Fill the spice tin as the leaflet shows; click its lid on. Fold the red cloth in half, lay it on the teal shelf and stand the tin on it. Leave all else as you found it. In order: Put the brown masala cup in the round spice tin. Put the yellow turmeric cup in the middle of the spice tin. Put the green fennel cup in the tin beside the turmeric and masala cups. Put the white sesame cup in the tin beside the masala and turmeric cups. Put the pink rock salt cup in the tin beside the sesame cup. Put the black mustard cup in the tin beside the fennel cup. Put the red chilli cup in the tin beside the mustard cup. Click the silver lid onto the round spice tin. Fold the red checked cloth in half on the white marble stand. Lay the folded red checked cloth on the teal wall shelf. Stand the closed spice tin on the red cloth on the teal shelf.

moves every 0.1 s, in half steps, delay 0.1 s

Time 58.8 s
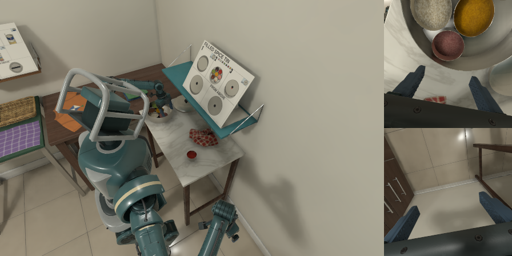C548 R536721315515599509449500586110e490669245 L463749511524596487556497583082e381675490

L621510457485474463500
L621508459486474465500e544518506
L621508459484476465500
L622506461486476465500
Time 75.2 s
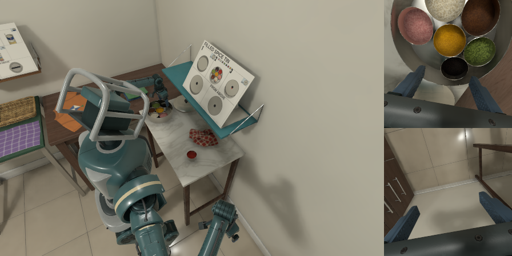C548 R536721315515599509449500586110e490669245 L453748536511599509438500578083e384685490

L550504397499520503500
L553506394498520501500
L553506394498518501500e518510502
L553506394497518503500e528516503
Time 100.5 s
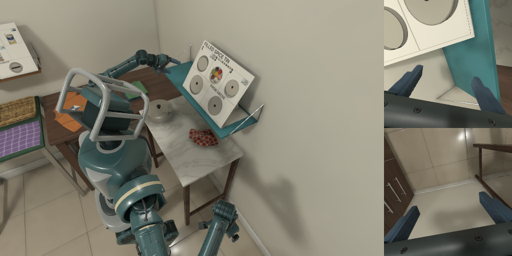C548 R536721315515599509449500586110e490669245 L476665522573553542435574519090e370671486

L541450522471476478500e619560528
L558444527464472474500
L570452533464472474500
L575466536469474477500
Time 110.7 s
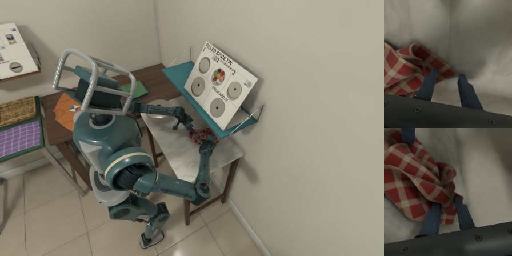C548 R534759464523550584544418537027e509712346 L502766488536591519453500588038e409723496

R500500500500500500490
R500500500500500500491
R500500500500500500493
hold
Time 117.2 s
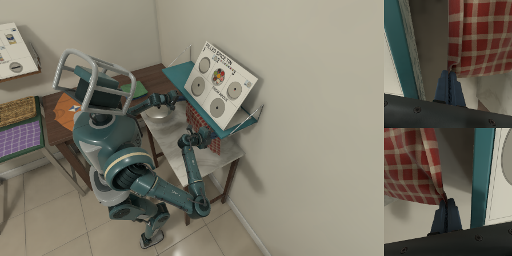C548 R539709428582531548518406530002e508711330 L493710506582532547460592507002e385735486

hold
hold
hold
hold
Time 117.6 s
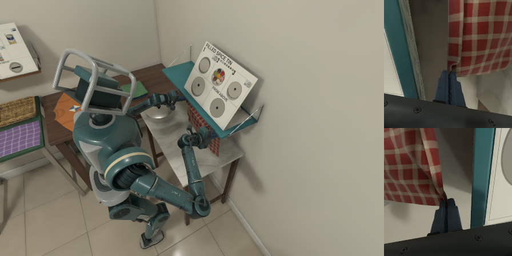C548 R539709428582531548518406530002e508711330 L493710506582532547460592507002e385735486

hold
hold
hold
hold
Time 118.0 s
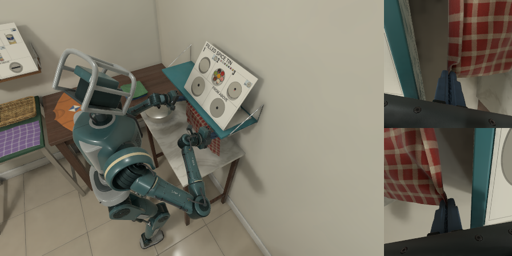C548 R539709428582531548518406530002e508711330 L493710506582532547460592507002e385735486

hold
hold
hold
hold
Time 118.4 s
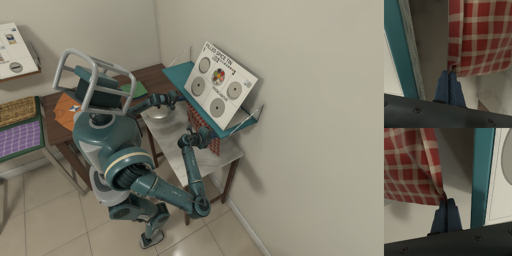C548 R539709428582531548518406530002e508711330 L493710506582532547460592507002e385735486

hold
hold
hold
hold
R497510499499500503500 L497510497497500503500
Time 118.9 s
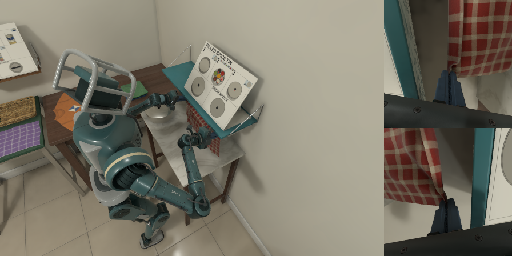C548 R539709428582531548518406530002e508711330 L493710506582532547460592507002e385735486

R492522496494500508500 L492520494494500508500
R480534490491500516500 L478532484489498516500
R466542482487500523500 L465540476484498527500
R455542473482500529500e501498497 L451542468482500534500e495494510
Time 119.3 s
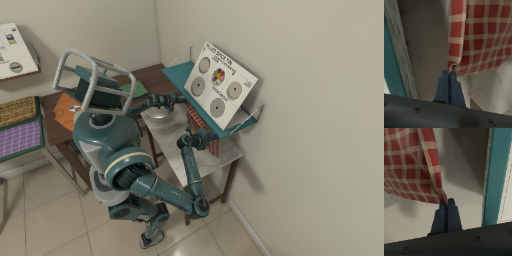C548 R536714426579540546526410535002e507712330 L490715503578542546452588501002e385735486

R445540468479498530500 L444542466483504537500e492490515
R438546466473494532500 L439550462486510541500e486490515
R438556466470490531500 L438558460491516543500e479490513
R435564465468486530500 L439566462494520544500e477488514
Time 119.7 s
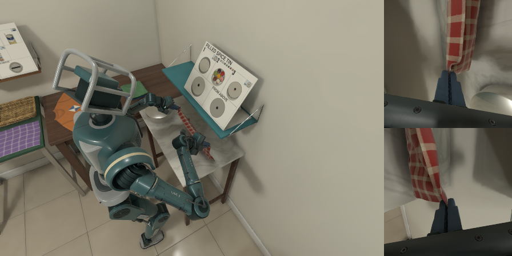C548 R523724420566565539544425550002e507712329 L478725495565567536429571496002e382734488

R435570465465484529500 L441568463496522544500e479488511
R439576468465482529500 L444570464496524544500e480488511
R446578472468480530500 L449570467496526544500
R452580476470478529500 L456574470493530542500
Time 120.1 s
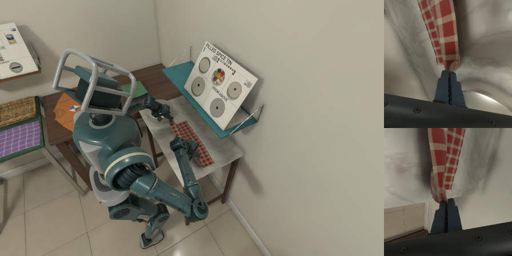C548 R510740412545585527549451572002e506714328 L465740488545586525411544509002e377731491

R460578482472478529500 L462576475492530539500
R463578483472478530500 L463576477491528537500
R465570484475480527500 L465568476490526533500
R467556484482486523500 L465554476491520528500
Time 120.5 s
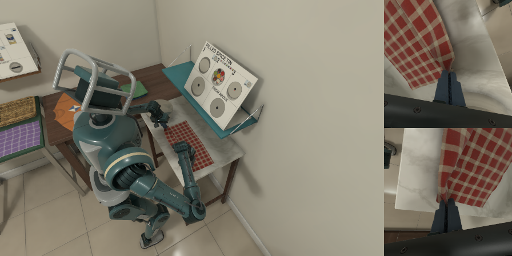C548 R501757408522597513544478587002e503716328 L457757482523597512406519527002e375730492

R469536483487494517500 L465536478492510522500
R472522484492498513500e497502499 L470524480492504515500
R477514487494498508500 L476516485495500510500
R487506492497500505500 L487506492497500505500
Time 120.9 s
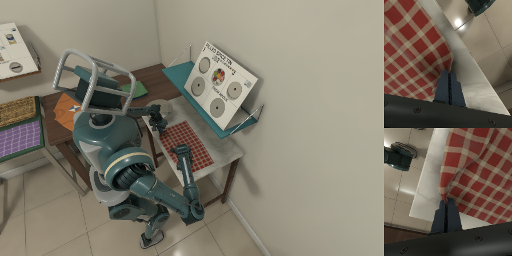C548 R495764405509599506541491591002e502718328 L450764478509599505406507534002e374730491

hold
hold
hold
R492500494 L500500500
R483500487
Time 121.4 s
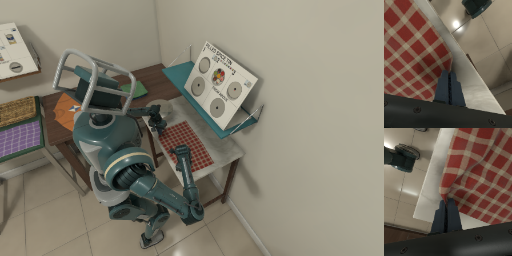C548 R493765404508600505542492591002e502719328 L449765477507600504406506534002e373730491

R477500482 L497500499
R480500484 L497500497
R488500489 L497500499
R495500497498500501500
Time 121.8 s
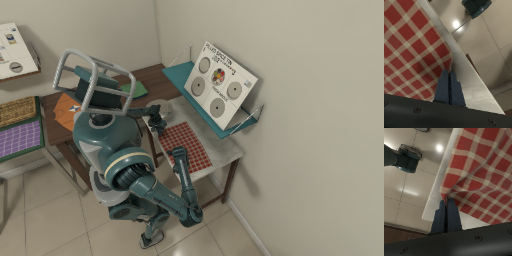C548 R489765401508600505542492591002e500719325 L448765476508600504406506534002e373730491

hold
hold
hold
R500498500500500500535 L500500500500500500535
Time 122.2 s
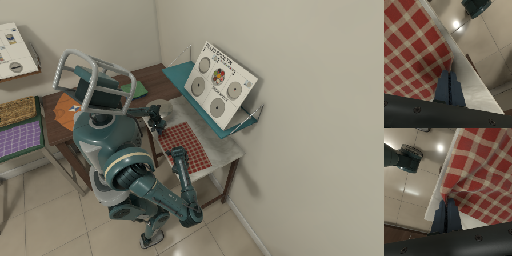C548 R489765400508600504542493591002e500719325 L448765476508600504406506534002e373730491

hold
R500500500
hold
hold
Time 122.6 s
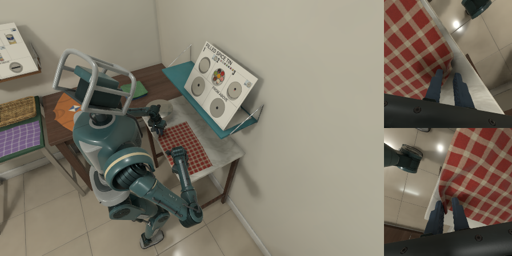C548 R489765400508600504542493591021e500719325 L448765476508600504406506534025e373730491

hold
hold
hold
R500498500 L500498500
R503488501 L503488501
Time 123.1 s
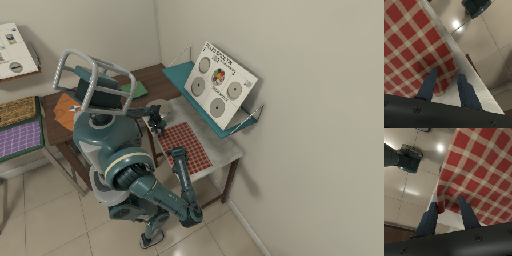C548 R489765400508600504542493591037e500719325 L448765476508600504406506534037e373730491

R503474503499498498500 L509474501500502500500e517488520
R493464517500486494500 L532466496503510497500e544478536
R480464534499474492500 L562464490509520495500e570478538
R468478549497462486500 L591480482514532491500e592492518
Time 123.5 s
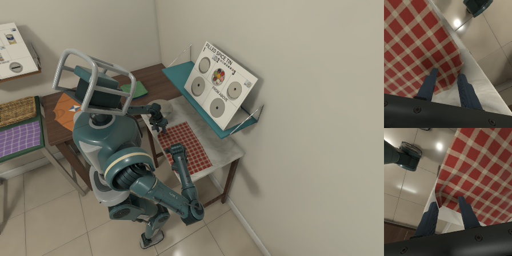C548 R488759403510599505535492593037e502719328 L453759476509599506408506539037e377728495

R458492556496452482500 L614496474517540488500e600502496
R451500563496448482500e510498592 L623502471519546487500
R451500563496448482500e515480594 L625500471518546485500
R453502560496448482500e508480592 L623502469518546485500
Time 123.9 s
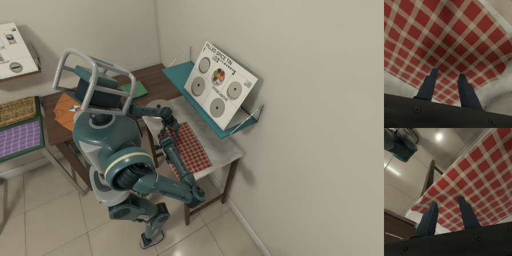C548 R478757416520598507499493600037e504719346 L477757470520597515425506566037e399727495

R453502560497450484500e495486586 L620502468518544485500
R456504559497454486500 L604506471517538488500
R460510556497458486500 L588512475513532489500
R471524546499472490500 L561526480508520493500e532506470
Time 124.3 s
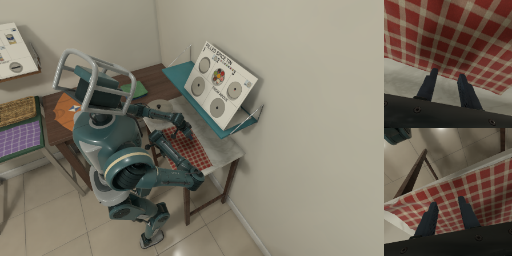C548 R469758429529595514463498593037e504716365 L502758464534592520448501586037e417725490

R484534535501488496500 L538534481503508497500
R493534523500496500500 L522536484
R497528516 L513530489499502498500
R498516507 L506518494
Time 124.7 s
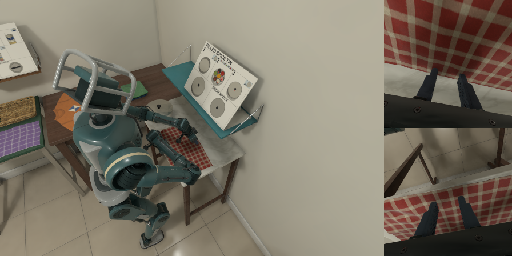C548 R466765436531594516454500589037e500717372 L510764460537591520454500589037e422726485

hold
R500500500
hold
R498500501 L501500502
R491502503 L508502506
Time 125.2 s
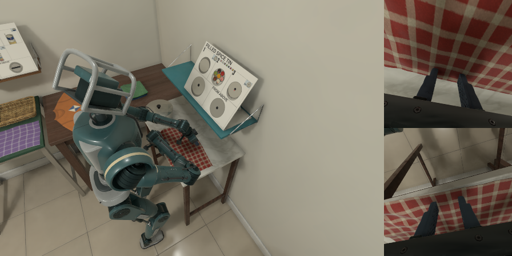C548 R465766436530594516454500589037e499718372 L510766460538591519455500589037e422726484

R483504506 L516504509
R487504504 L513504508
R497506503 L506506504
R503506501
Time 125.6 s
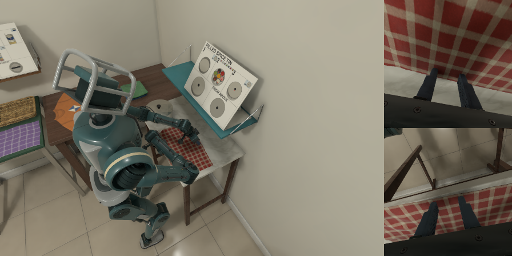C548 R463767437530594516454500589037e497718374 L513766461538591519454500589037e424726484

R503506501500500500463 L500506500500500500490
L500506500501500502490
L500506500501500502490
L499506498498500501490
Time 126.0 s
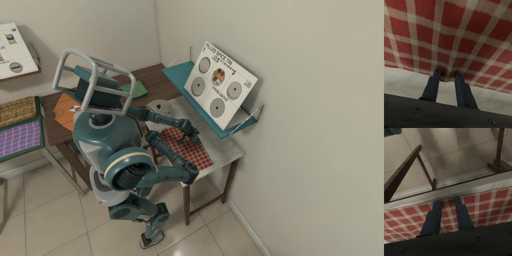C548 R463768438530594516454500589020e497719374 L513766461538591520454500589024e424726483

L498508501498500501490
L498508501500500500491
L498508501501500502493
R502504499
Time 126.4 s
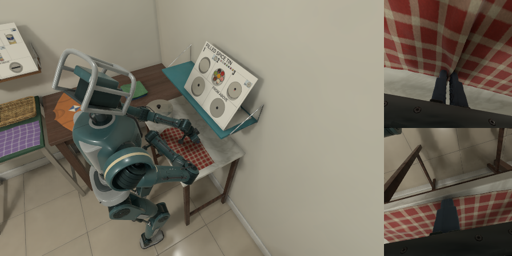C548 R463768438530594516454500589000e497719374 L513766462538590520454500589005e424726483

R503506501 L497508499500500500495
R503506501
R501504502
R503506501 L497508499499500503500
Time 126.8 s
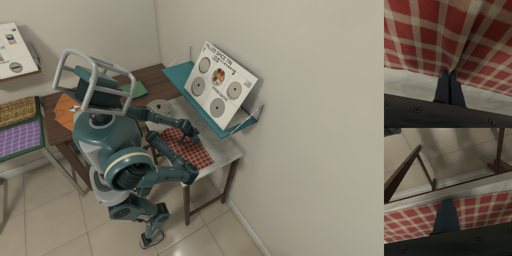C548 R463769438530594516454500589000e497719374 L513766461539590520454500589002e424726483

R503506501
L498510501
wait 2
R503496501500500500537
R507490502
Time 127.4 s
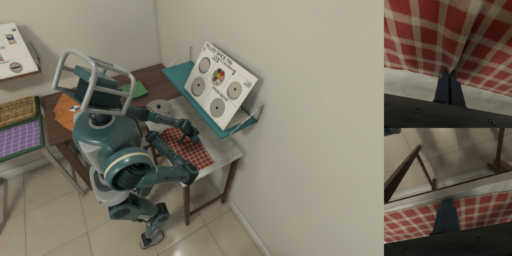C548 R464769438531594516454500589000e497719373 L513766461538590519454500589002e424726483

R513494506
R513500508
hold
hold
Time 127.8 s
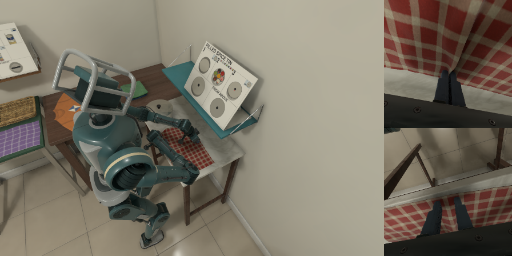C548 R465768439531594516454500589028e498718373 L513766461538590519454500589002e424726483

hold
hold
R504502501
R504504501
R504506501
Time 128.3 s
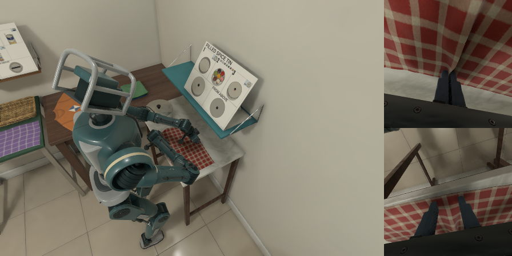C548 R466768439531594516454500589037e498718373 L513766461538590519454500589002e424726483

R502506499
R503506501
R503508501500500500490
R502506499500500500490
R502506499500500500490
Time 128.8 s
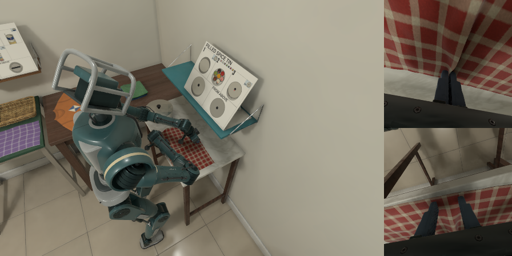C548 R466768439531594516454500589037e498718373 L513766461538590519454500589002e424726483

hold
R500506500501500502490
R500506500499500503490
R500506500498500501490
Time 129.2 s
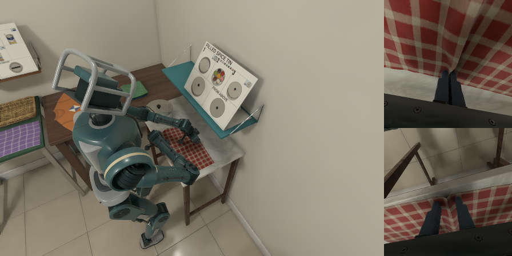C548 R466768439531594516454500589027e498718373 L513766461538590519454500589002e424726483

R500506500500500500490
R502506499500500500491
R502506499500500500492
R500506500500500500495
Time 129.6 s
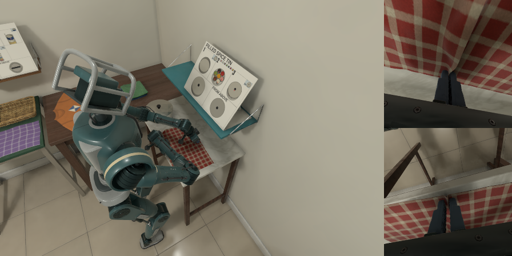C548 R467768439531594516454500589008e498718373 L513766461538590519454500589002e424726483

hold
hold
R501508497
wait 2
R499494496 L497496499
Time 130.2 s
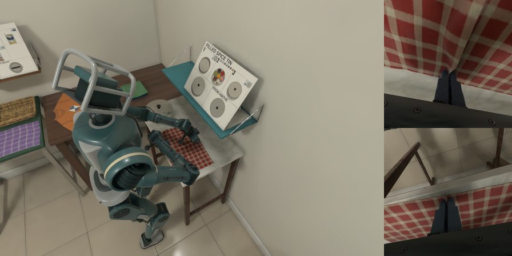C548 R466768439531594517454500589002e498718373 L513766461538590519454500589002e424726483

R498480494501502502500 L495482497501500504500
R496458495 L493458498501500504500
R494444494502502499500 L489442497501500504500
R493438492501498497500 L485434501501496502500
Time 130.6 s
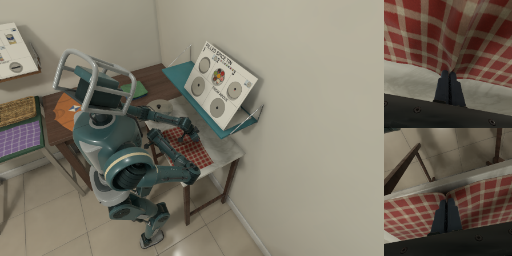C548 R466762438530594517455499589002e499718373 L512760461536591520454499589002e425725484

R492436488499494498500e521464518 L484430501498490501500
R494428481497488499500e538430525 L478424503496484499500
R494422477494482500500e546404529 L472420505493480498500
R495418472489478499500e543390528 L467418509492474496500
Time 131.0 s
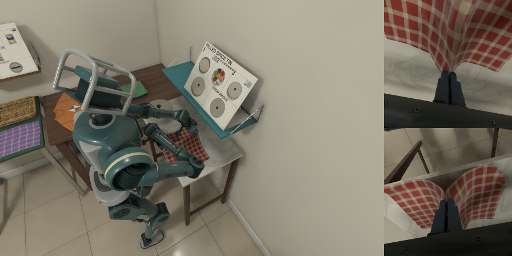C548 R464747435530593518449500586002e503709377 L507744462535591521447501585002e427722486

R497418472489474497500e537382523 L465420516494470494500e504486513
R503416472488466496500e532368514 L459420522493464492500e502472531
R508416474485460492500e526358502 L454420526490460491500e499442559
R514418478484456491500e516362490 L451418531489456487500e490412584
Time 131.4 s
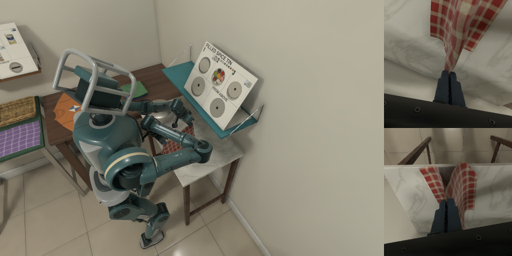C548 R464729429529594517431508572002e512683381 L499727465535591524429509569002e427718490

R518422484486456490500e508378478 L451422536489452487500e484398585
R521426493485454488500e504408473 L449428536491452486500e478400573
R524430502487454487500e501438477 L449432536491452486500e470406561
R527436512487456485500 L449438538492452484500e464414550
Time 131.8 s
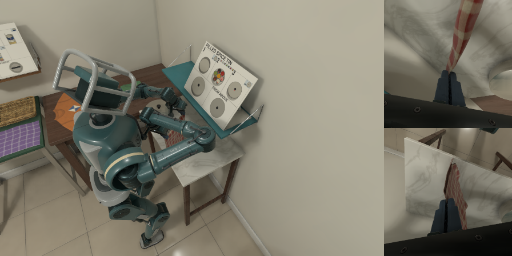C548 R468712426531593517413521544002e514658378 L487710473536588530411522541002e424698507

R532438519488456483500 L450440540494454483500e458418544
R533440529487456481500 L453444541496454482500e457424536
R534444537489456479500 L456446540498454482500e457428529
R535448547488458477500 L459450541501454478500e457434523
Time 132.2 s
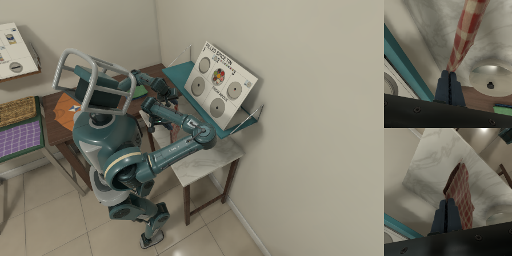C548 R475698431537591520407535511002e514648374 L477698482536585539407536508002e415680516

R536448557488458477500e491482510 L460452545503454478500e455434517
R534452558490460476500e483474512 L463456542502458480500e458438512
R532460552492466477500e482470510 L470460537502462482500e465446508
R524470540494476483500 L479472526502472487500e475460502
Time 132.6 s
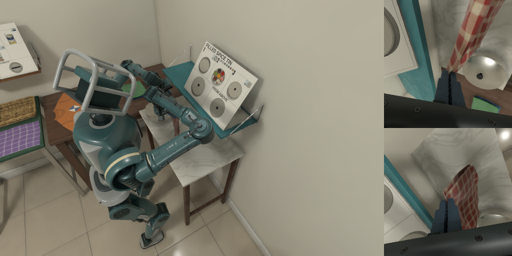C548 R482687443546585525416551481002e511643376 L468687491535578552416551479002e406666520

R513482525496484489500 L487484517502484493500e484478501
R506492513498492494500 L494492508501492496500e492490501
hold
L500500500
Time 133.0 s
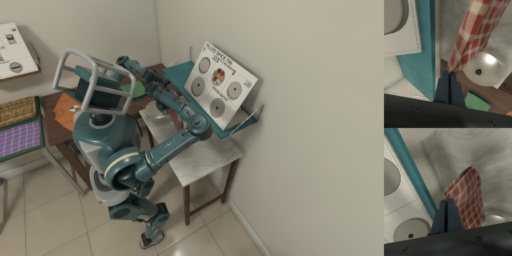C548 R485684448549583527422556471002e509639377 L466684494533576556422555470002e402660521

hold
hold
hold
hold
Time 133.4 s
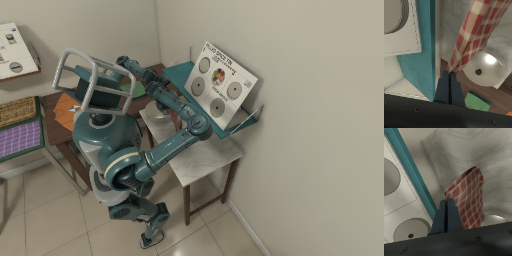C548 R485684448549583527422556471002e509639377 L466684494533576556422555471002e402660521

hold
hold
hold
hold
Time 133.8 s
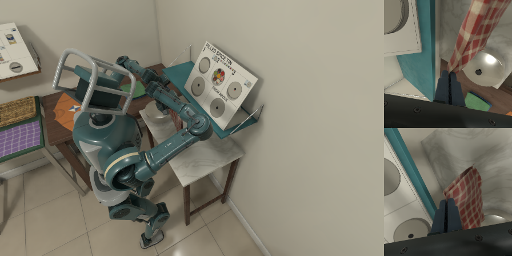C548 R485684448549583527422555471002e509639377 L466684494533576556422555471002e402660521

hold
hold
hold
hold
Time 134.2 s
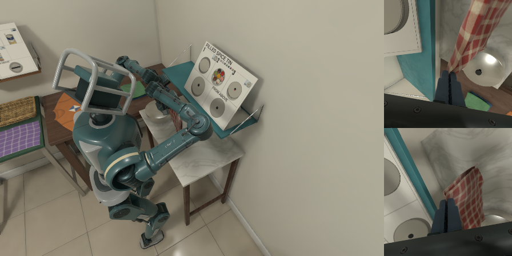C548 R485684448549583527422555471002e509639377 L466684494533576556422555471002e402660521

hold
hold
hold
hold
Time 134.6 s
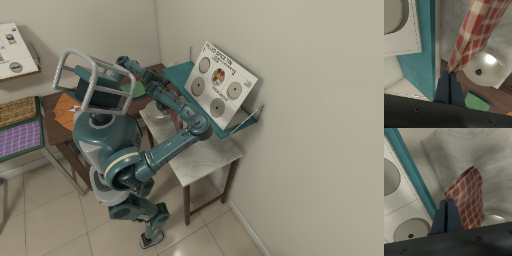C548 R485684448549583527422555471002e509639377 L466684494533576556422555471002e402660521

hold
hold
R505510503501498497500 L502510499499500498500
R512524504500494494500 L503524501501498496500e492498501
R522546508501490489500 L505548503503496491500e490504501
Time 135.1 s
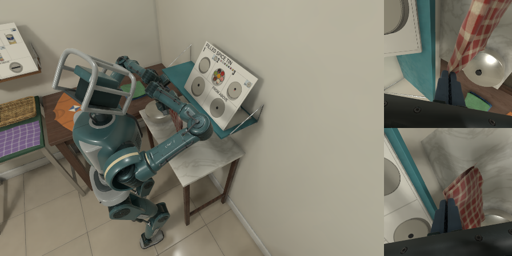C548 R485685448549582528423556471002e509640377 L466685494533576556422556471002e402661521

R529562511501488485500 L509564503503496484500e489524504
R537570515501488483500 L515574508503496484500e493538504
R541568520501490483500 L523574513503496484500e499546503
R546560525503494484500e504516505 L534564520504498486500e503546501
